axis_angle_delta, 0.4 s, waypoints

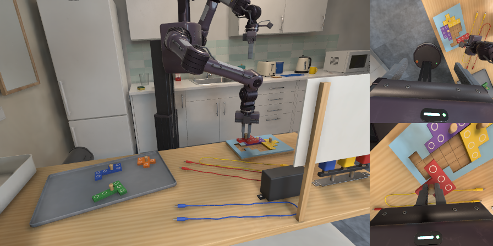R 442 -281 111, 0 0 -100, 100 1 0, 15. L 436 -40 478, 0 0 -100, 0 -100 0, 110. Base. Camera 465 -1263 538, -31 89 -35, 95 31 -5

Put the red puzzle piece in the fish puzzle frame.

right position: 6.0 4.9 -1.1; rotation: 0.03 -0.04 -1.00 5.7; gripper: 0.0
left position: 0.0 0.0 0.0
base: 0.0 0.0 0.0
